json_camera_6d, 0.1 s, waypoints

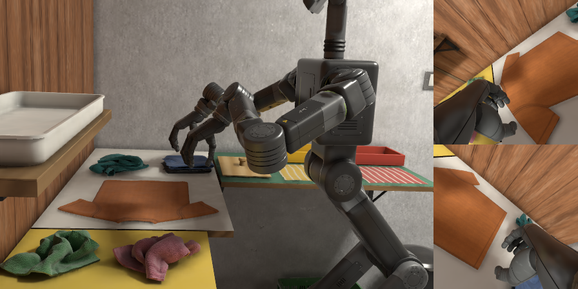R -117 13 1635, -5 98 20, -99 -2 -10, 37, tips 15 21 124, 21 72 126, 4 73 125, -12 73 122, -28 75 109. L -53 52 1338, -5 98 20, 97 0 22, 37, tips 15 -21 124, 21 -72 126, 4 -73 125, -12 -73 122, -28 -75 109. Base. Camera 1283, 5 -98 -20
{"right": {"position": [-0.117, 0.013, 1.635], "rotation": [0.096, 0.206, -0.974, -0.994, -0.025, -0.103], "gripper": 0.037, "thumb": [0.015, 0.021, 0.124], "index": [0.021, 0.072, 0.126], "middle": [0.004, 0.073, 0.125], "ring": [-0.012, 0.073, 0.122], "little": [-0.028, 0.075, 0.109]}, "left": {"position": [-0.053, 0.052, 1.338], "rotation": [-0.217, -0.206, 0.954, 0.975, 0.002, 0.223], "gripper": 0.037, "thumb": [0.015, -0.021, 0.124], "index": [0.021, -0.072, 0.126], "middle": [0.004, -0.073, 0.125], "ring": [-0.012, -0.073, 0.122], "little": [-0.028, -0.075, 0.109]}, "base": [0.000, 0.000, 0.000]}

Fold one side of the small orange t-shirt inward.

{"right": {"position": [-0.118, 0.030, 1.633], "rotation": [0.087, 0.203, -0.975, -0.995, -0.028, -0.094], "gripper": 0.030, "thumb": [0.015, 0.025, 0.123], "index": [0.021, 0.068, 0.125], "middle": [0.004, 0.070, 0.125], "ring": [-0.012, 0.071, 0.122], "little": [-0.028, 0.073, 0.109]}, "left": {"position": [-0.049, 0.073, 1.347], "rotation": [-0.220, -0.206, 0.953, 0.974, -0.001, 0.225], "gripper": 0.030, "thumb": [0.015, -0.025, 0.123], "index": [0.021, -0.067, 0.125], "middle": [0.004, -0.070, 0.125], "ring": [-0.012, -0.071, 0.122], "little": [-0.027, -0.073, 0.109]}, "base": [0.000, 0.000, 0.000]}
